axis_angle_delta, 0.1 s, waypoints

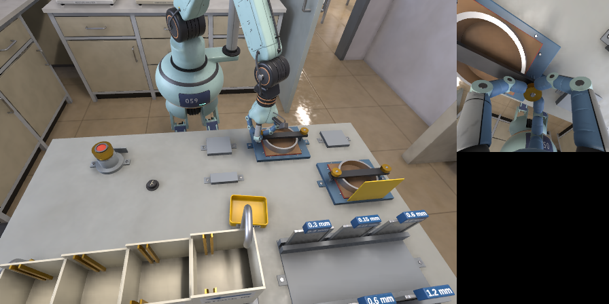R 409 184 879, 0 0 -100, -13 -99 0, 23, tips 0 -19 131, 18 1 131, -11 18 131. Base. Camera 929 -84 1457, -62 18 -76, 24 97 4

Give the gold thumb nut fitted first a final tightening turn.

position: -0.1 0.1 0.1; rotation: 0.25 -0.11 -0.96 1.0; gripper: 3.1; thumb: 0.0 -0.5 0.0; index: 0.5 0.3 0.0; middle: -0.5 0.2 0.0
base: 0.0 0.0 0.0
